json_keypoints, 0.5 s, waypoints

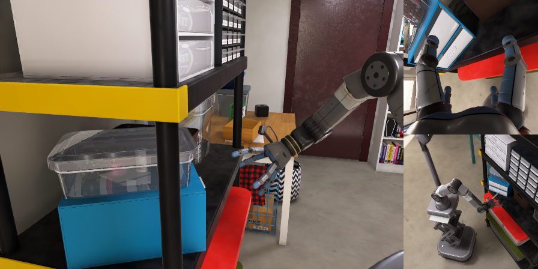R 497 91 106, 31 78 -55, -22 -50 -84, 126, tips 0 -73 123, 73 0 123, 0 73 123, -73 0 123. Camera -135 607 477, 83 -48 -30, -50 -87 -1
{"arm": {"points": [459.4, -2.1, 172.0, 512.8, 127.7, 167.3, 480.9, 54.2, 45.2], "thumb": [0.0, -73.2, 123.1], "index": [73.0, 0.0, 123.0], "middle": [0.0, 72.8, 122.9], "ring": [-73.0, 0.0, 123.0]}}

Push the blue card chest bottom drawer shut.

{"done": true}
